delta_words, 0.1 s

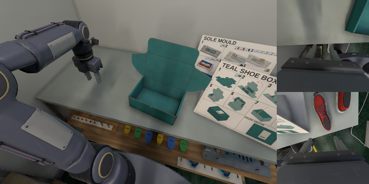R 750 490 115, -1 100 0, 87 1 -49, 75. L -212 419 426, 0 100 0, 92 0 -39, 45. Base. Head 23 50. Camera 631, 0 77 64, 100 0 0

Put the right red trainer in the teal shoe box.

R right 21 down 1 near 9 tipaway 0 L right 0 B500500500 E500500
